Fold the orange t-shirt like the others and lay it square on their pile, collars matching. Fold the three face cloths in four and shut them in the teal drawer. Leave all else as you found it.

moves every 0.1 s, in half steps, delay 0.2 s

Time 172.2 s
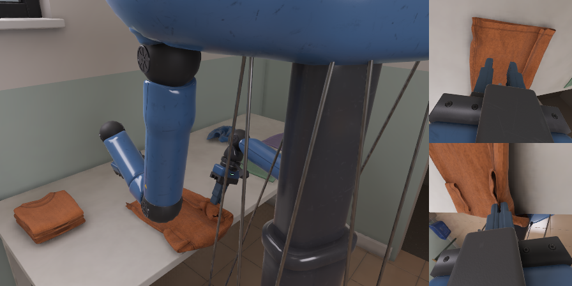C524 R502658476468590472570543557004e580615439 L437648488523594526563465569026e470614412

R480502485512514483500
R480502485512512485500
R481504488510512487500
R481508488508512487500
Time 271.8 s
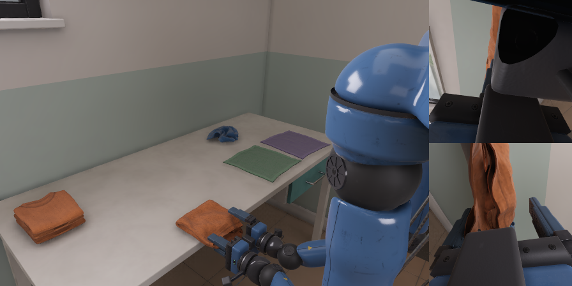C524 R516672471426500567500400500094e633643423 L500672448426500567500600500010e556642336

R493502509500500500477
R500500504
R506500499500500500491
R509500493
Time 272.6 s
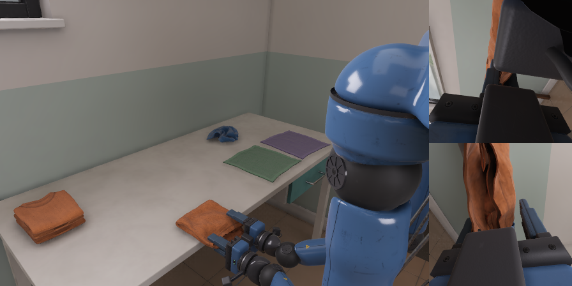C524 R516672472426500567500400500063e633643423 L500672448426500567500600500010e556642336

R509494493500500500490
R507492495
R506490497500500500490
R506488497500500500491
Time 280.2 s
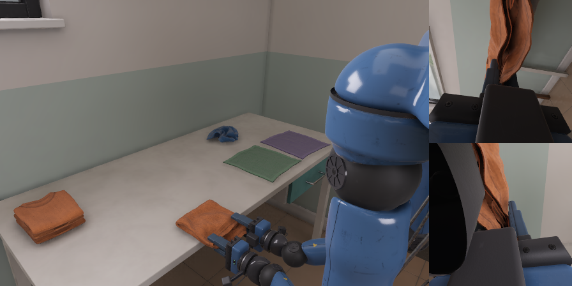C524 R519670469426500567500400500023e638642423 L500672448426500567500600500010e556642336

hold
R500502500500500500496
R500504500500500500494
R500506500500500500495
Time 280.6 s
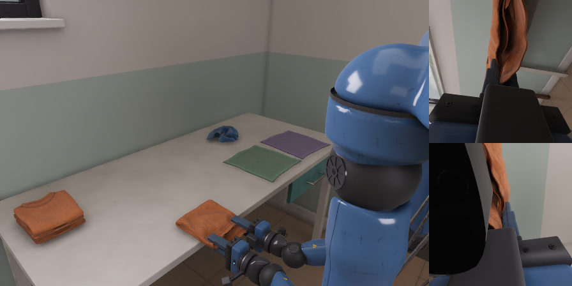C524 R519670469426500567500400500011e637642423 L500672448426500567500600500010e556642336

hold
R500504500
R500504500
hold
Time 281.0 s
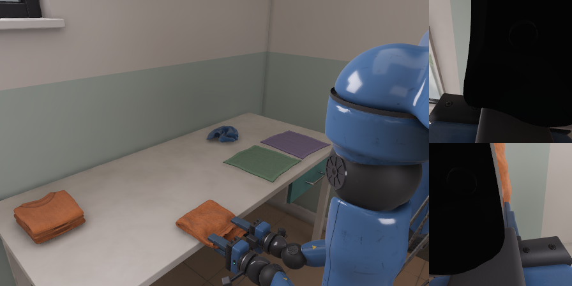C524 R519671469426500567500400500010e637642423 L500672448426500567500600500010e556642336

hold
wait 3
R500490500497500496500 L498490502498498498500
R500478502495500493500 L498478502495498493500
R500468504493500491500 L498466504491500491500
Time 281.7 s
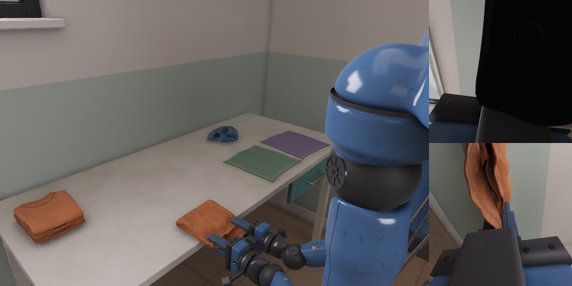C524 R519672469426501567499400500010e637642423 L500672448426501567500600499010e556642336

R498462504489500489500 L496460503489502489500
R493460505488500486500 L493458505490500487500
R491460507488500484500 L493458507488500486500
R489460509488500484500 L489458511488500486500
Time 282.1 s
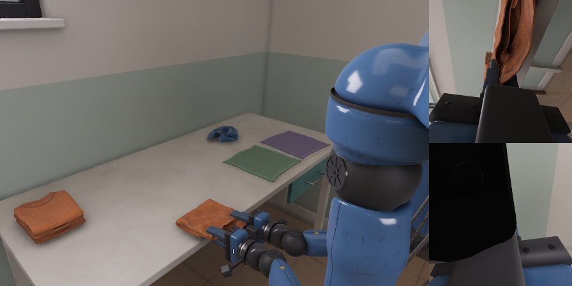C524 R518664470426511567492401508010e640642423 L499664449426511566508599493010e557642333

R487460510488500486500 L487460510488500484500
R487460510488502484500 L489462511486500484500
R487462510488500484500 L489462511486500484500
R487462510486500484500 L486462512486500484500
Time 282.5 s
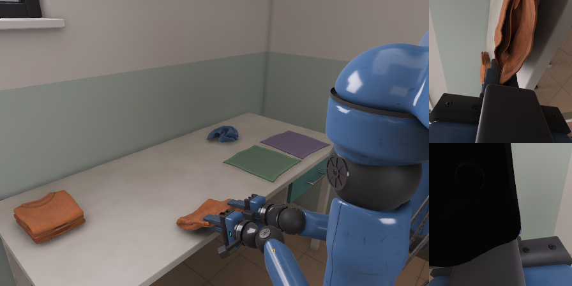C524 R516655473428525565481403517010e638642422 L497655451428525565519597483010e557642335

R486462512486500484500 L486462512486500484500
R484462512486500482500 L484462512486500484500
R484464512486500482500 L484462512486500484500
R483464508486500484500 L485462510486500484500
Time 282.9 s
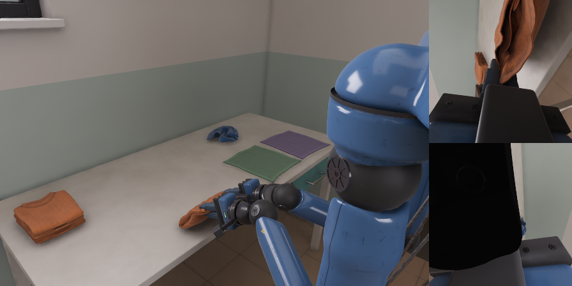C524 R513647475432540562470408527010e630643423 L494646454432540561530592473010e555643342

R483462506486502484500 L483462508486500484500
R484462502486504484500 L481462504486504484500
R484460498486506486500 L480460500486506486500
R483458492486508486500 L478460497486506486500
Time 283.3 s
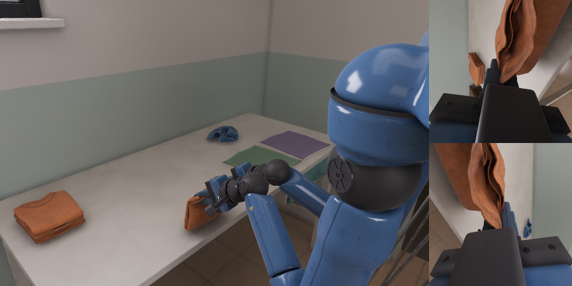C524 R509638477439555557460416537010e617642427 L490638456438555556540584463010e551642354

R483460488486508486500 L479462493486508486500
R486466486488508486500 L479464491488508486500
R488470482488508486500 L479468489488508486500
R489472478489510491500 L480472485489510491500
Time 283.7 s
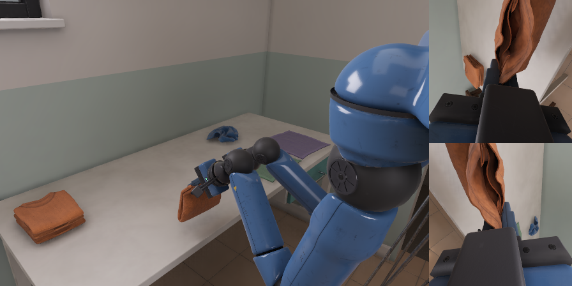C524 R505629475448567553454425548010e601639430 L485629455448566553546575452010e545640366

R489476474493512493500 L480476481493510493500
R488478470495512495500 L481478477495512495500
R486478464495512495500 L479478475495512495500
R485480460493512495500 L477480471493512495500
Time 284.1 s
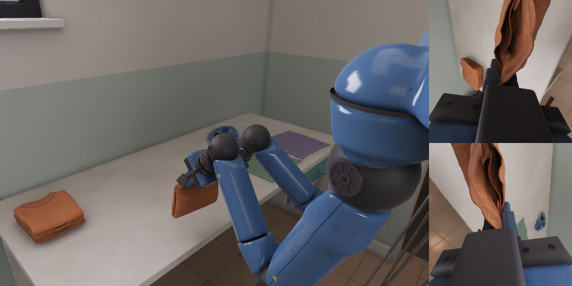C524 R503624470457573552453432557010e589634430 L481624452456573552547568444010e538637373

R485482458493512495500 L476482467493512495500
R484486454493512495500 L476486463493512495500
R484490450495512495500 L479488461493510495500
R487492458495510495500 L484492466494508497500
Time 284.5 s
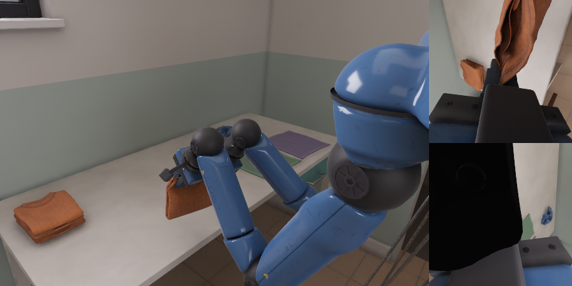C524 R499620461464577552457437564010e580629427 L475619445464577552543563436010e531634374

R492494471496506498500 L491496475496506498500
R498498486 L496498487
hold
hold
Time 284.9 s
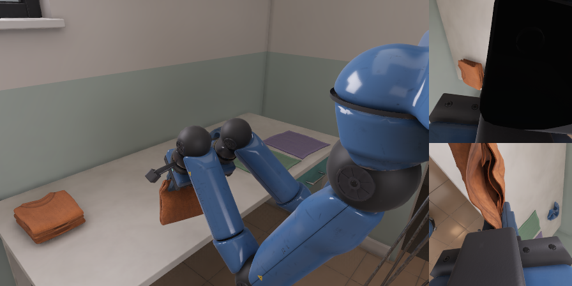C524 R496618453470580552459440569010e574625423 L472618438469580552541560431010e526633373

hold
R500498500
L500500500500502500500
hold
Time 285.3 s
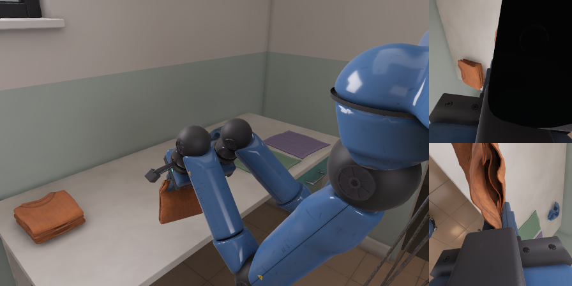C524 R497618453469580552459440569010e574625423 L472618439469580551541560431010e526633373

hold
hold
hold
hold
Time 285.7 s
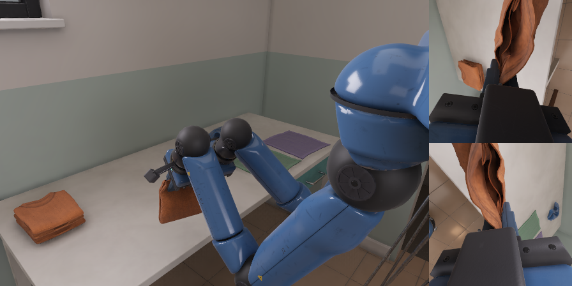C524 R497618453469580552459440569010e574625423 L472618439470580552540560431010e526633373

hold
hold
hold
hold
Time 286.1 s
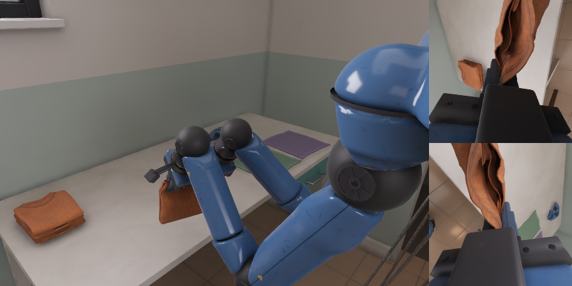C524 R497618453469580552459440569010e574625423 L472618439469580552540560431010e526633373

hold
hold
hold
hold
hold
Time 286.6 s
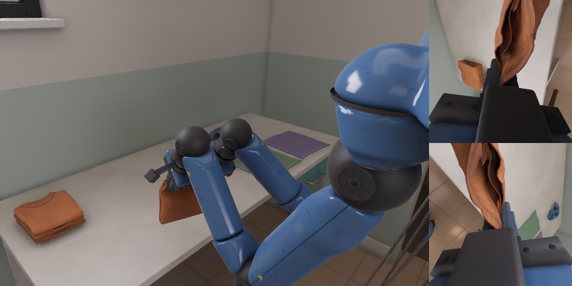C524 R497618453469580552459440569010e574625423 L472618439469580552540560431010e526633373

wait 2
B501500501
B504500502
B508501504
B512501505
B515501507
B518501508
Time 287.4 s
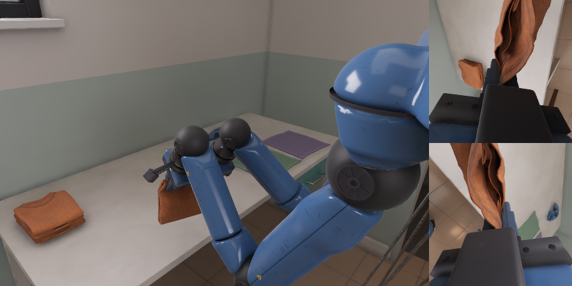C524 R495618453469580552459440568010e572625424 L471618439469580552541560431010e525633373

B520502510
R500500500 L500498500 B523502511
B525502512
B528503513
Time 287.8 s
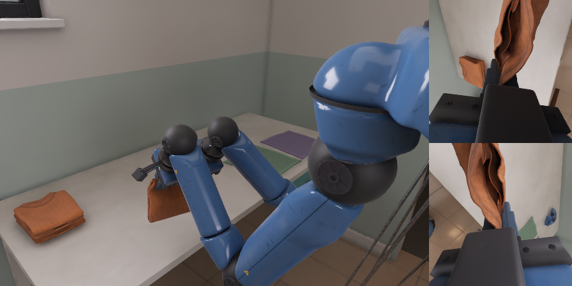C524 R487618455468580551457440567010e564625428 L463618440468580551543560432010e518633376

B530503514
B532503515
B534503516
B535503517
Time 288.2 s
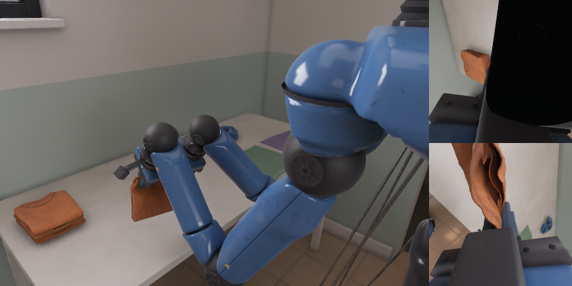C524 R473618458466580550454440565010e552625433 L450618441466580550545560434010e508633380

B536503517
B537503517
B537504518
B537504518
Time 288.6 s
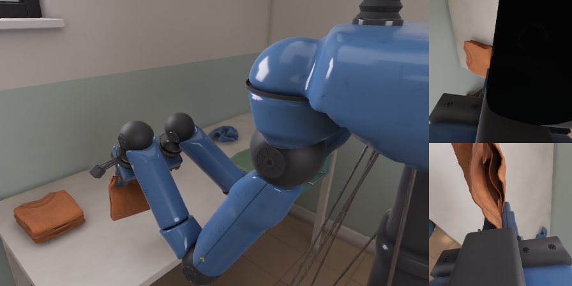C524 R456618460463580548451440563010e536625440 L434618443463580548549560437010e495633384

B537503518
B537503517
B536503517
B535503517
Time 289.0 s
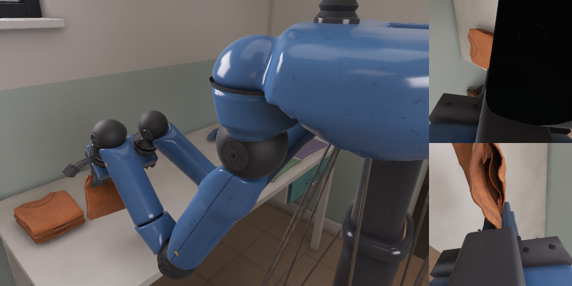C524 R438618461461580546448440560010e519625446 L416618443461580546552560439010e481633388

B534503516
B532503515
B530503514
B528503514
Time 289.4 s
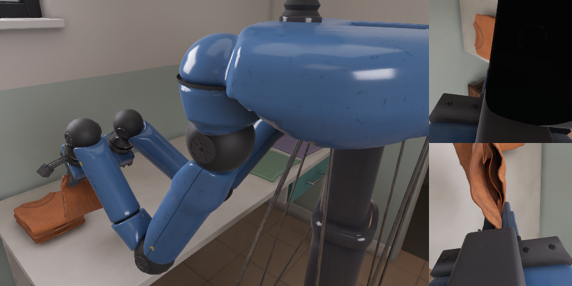C524 R421618462458580544445440557010e502625451 L400618443458580543555560442010e468633391

B526502512
B523502511
B520502510
B517502508
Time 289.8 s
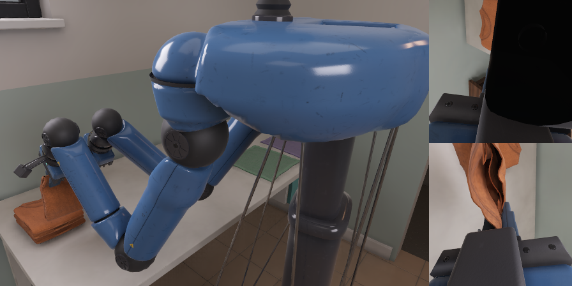C524 R406618462457580542442440555010e489625454 L387618441457580542558560444010e456633393

B514501507
B511501505
B508500504
B505500502
